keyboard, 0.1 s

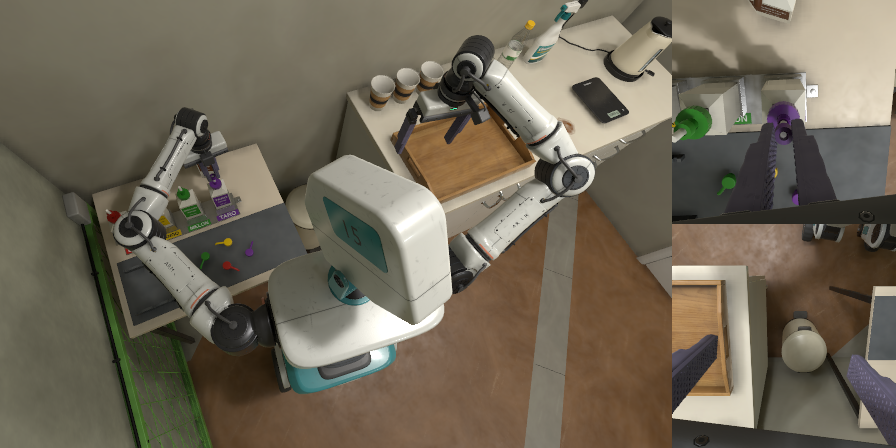R 306 710 534, 0 100 0, -96 0 -29, 128. L -274 1016 579, 0 100 0, 86 0 52, 16. Base. Camera 1231, 11 91 39, 99 -12 0

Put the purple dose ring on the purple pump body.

L> a1 f5 x4
